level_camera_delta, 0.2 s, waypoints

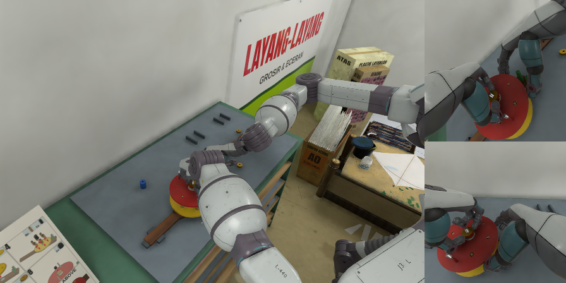R 30 761 730, -34 83 -44, -73 6 68, 98, tips 20 -3 153, 33 117 154, 9 115 154. L -21 752 667, 0 100 0, 53 0 -85, 15, tips 24 -33 133, 26 -82 134, 9 -55 91. Base. Camera 1677, 4 63 78, 100 -7 0

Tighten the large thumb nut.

R499500499500500500497t502502500i500498500m500500500 L500500500500500500485t499492498i501507498m500500500 B500500500
